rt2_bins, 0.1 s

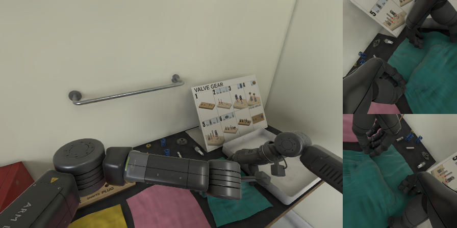R 588 -167 15, 0 -1 -100, 46 89 -1, 63, tips 15 8 125, 21 86 125, 4 86 125, -13 85 122, -27 87 109. L 506 -52 26, 0 0 -100, -99 -17 0, 0, tips 17 -45 122, 21 -58 126, 4 -46 122, -12 -49 122, -28 -50 109. Base. Head 9 20. Camera 164 12 501, 87 14 -48, 15 -99 -2

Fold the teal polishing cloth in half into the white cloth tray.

0 128 128 128 128 128 128 140 128 128 128 128 128 128 128 127 128 128 127 128 128 127 128 128 128 128 128 128 128 255 128 128 128 128 128 128 128 128 128 128 128 128 128 128 128 128 128 128 128 128
